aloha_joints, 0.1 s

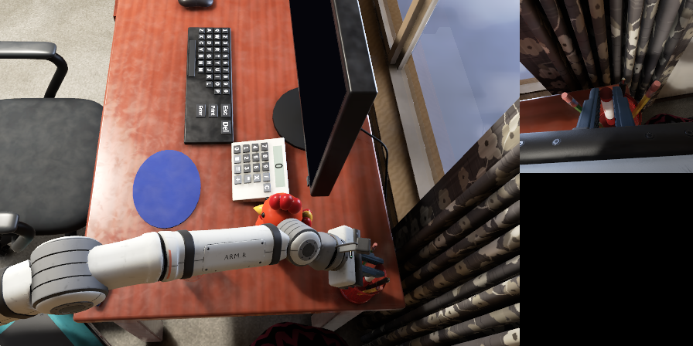R joints 33 66 46 -46 20 55, 796 -542 879, 52 -63 -57, -77 -63 -1, 15. Torso joints 415. Camera 422 -492 1752, 38 27 -89, 67 -74 6
[0.575, 1.157, 0.800, -0.805, 0.350, 0.960, 0.14, 0.415]

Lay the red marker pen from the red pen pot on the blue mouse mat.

[0.575, 1.143, 0.799, -0.778, 0.360, 0.931, 0.06, 0.415]
